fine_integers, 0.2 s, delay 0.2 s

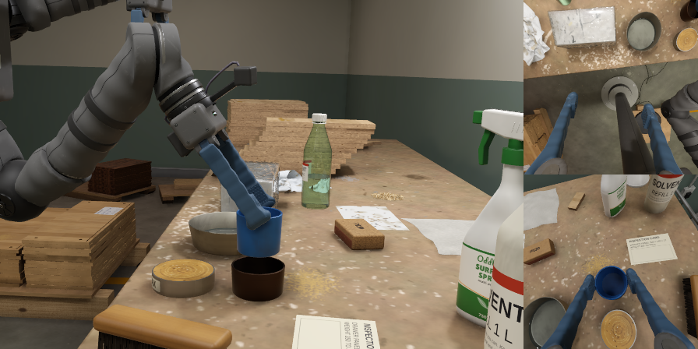R 615 -327 124, 58 -9 -81, -15 -99 0, 61. L 413 49 301, 0 0 -100, -36 -93 0, 124. Camera 581 -1036 309, 5 98 -19, 100 -5 3
61490,-32654,12392,29370,-2166,9567,6087,41304,4877,30077,30873,-5776,1,12400

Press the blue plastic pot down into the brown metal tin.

61579,-32560,8764,29372,-2172,9567,5105,41308,4880,30076,30872,-5776,1,12400
